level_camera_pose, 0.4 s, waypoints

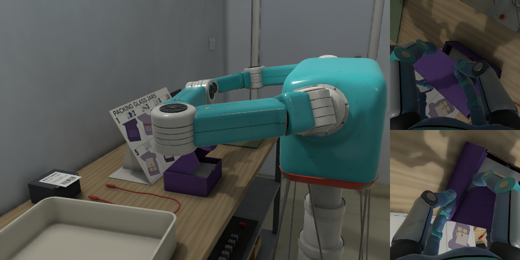R 26 478 1230, -4 95 -31, -66 -26 -70, 79, tips 0 -7 123, 39 0 123, 0 85 116, -9 0 124. L 61 394 1076, 26 82 50, 76 15 -64, 73, tips 0 8 124, 40 0 123, 0 -79 120, -8 0 124. Base. Camera 584, -1 32 95, 100 3 0
R506619557496595469434474430079t500500500i500500500m500500500r500500500 L515598519526582550576515436073t500500500i500500500m500500500r500500500 B500500500

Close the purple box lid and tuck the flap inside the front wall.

R505620558498596471433477429063t500500499m500495503r503500499 L512603521527582550588500453072t500498499r501500499
